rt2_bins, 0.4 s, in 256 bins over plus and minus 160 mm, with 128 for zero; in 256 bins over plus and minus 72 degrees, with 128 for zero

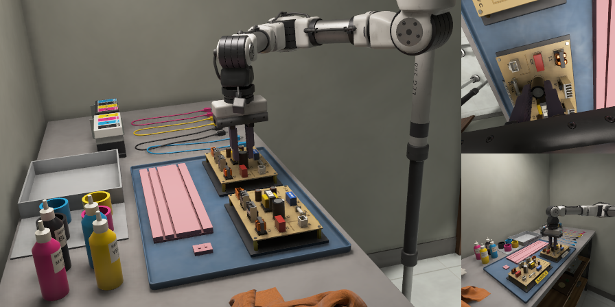R 665 -16 70, 0 0 -100, 100 -6 0, 21. Base. Camera 980 1039 490, -25 -90 -36, -95 29 -7

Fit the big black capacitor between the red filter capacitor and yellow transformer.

0 128 128 125 128 128 128 183 128 128 128
